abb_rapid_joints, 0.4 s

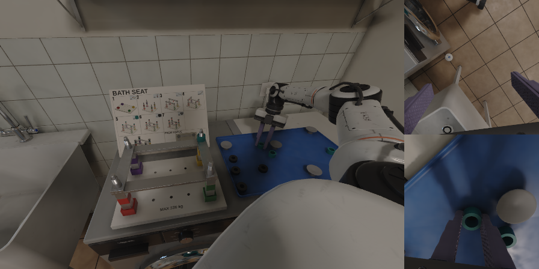R joints 86 82 -107 48 -67 82 45, 329 -676 22, -3 21 -98, -99 -14 0, 29. L joints 118 52 -90 107 -67 105 -93, 400 240 286, 0 0 -100, -48 88 0, 128. Torso joints 388. Base. Head -46 37. Camera 131 -62 521, 56 -57 -60, -72 -70 0
T_ROB_R: MoveAbsJ [86.3,82.1,-107.3,48.5,-67.3,82.5,44.7], vmax, fine, tool0;
T_ROB_R: g_MoveTo 28.9;
T_ROB_L: MoveAbsJ [117.5,52.2,-90.0,107.1,-66.8,105.3,-93.1], vmax, fine, tool0;
T_ROB_L: g_MoveTo 128.0;
Set_torso [387.6];
Set_base [0.0,0.0,0.0];
Set_head [-45.8,37.1];

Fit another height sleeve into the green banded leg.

T_ROB_R: MoveAbsJ [94.4,87.2,-102.0,58.6,-76.2,90.8,52.7], vmax, fine, tool0;
T_ROB_R: g_MoveTo 0.0;
